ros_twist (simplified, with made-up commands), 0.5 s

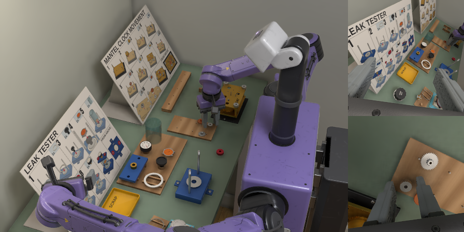R 317 -456 30, -1 0 -100, 87 50 -1, 34. L 563 193 343, 19 -85 -50, -94 -31 16, 94. Base. Camera 51 1129 1461, 19 -73 -66, -97 -24 0

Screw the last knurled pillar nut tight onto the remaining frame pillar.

right_twist: {linear: {x: 0.001, y: -0.001, z: -0.004}, angular: {x: 0.00, y: 0.00, z: 0.00}}
right_gripper: {position: 0.000}
left_twist: {linear: {x: 0.000, y: 0.000, z: 0.000}, angular: {x: 0.00, y: 0.00, z: 0.00}}
left_gripper: {position: 0.094}
cmd_vel: {linear: {x: 0.000, y: 0.000}, angular: {z: 0.000}}
